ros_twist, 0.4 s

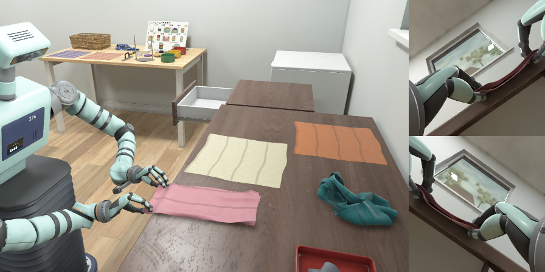R 615 -66 806, 88 28 -39, 40 1 91, 0, tips 13 29 105, 18 41 105, 4 43 106. L 611 63 806, 89 -24 -39, -40 -1 -92, 0, tips 13 -29 106, 18 -42 106, 3 -41 107. Base. Camera 1004 -803 1437, -25 87 -43, 96 28 0

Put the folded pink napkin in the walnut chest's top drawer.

right_twist: {linear: {x: -0.001, y: 0.000, z: 0.005}, angular: {x: -0.01, y: 0.07, z: 0.00}}
right_gripper: {position: 0.000}
right_thumb: {thumb_x: -0.001, thumb_y: 0.016, thumb_z: -0.005}
right_index: {index_x: -0.001, index_y: -0.003, index_z: -0.001}
right_middle: {middle_x: 0.000, middle_y: -0.008, middle_z: -0.004}
left_twist: {linear: {x: 0.000, y: 0.000, z: 0.004}, angular: {x: 0.00, y: 0.08, z: 0.00}}
left_gripper: {position: 0.000}
left_thumb: {thumb_x: 0.005, thumb_y: -0.032, thumb_z: -0.016}
left_index: {index_x: -0.003, index_y: 0.020, index_z: -0.009}
left_middle: {middle_x: 0.001, middle_y: 0.012, middle_z: -0.005}
cmd_vel: {linear: {x: 0.000, y: 0.000}, angular: {z: 0.000}}
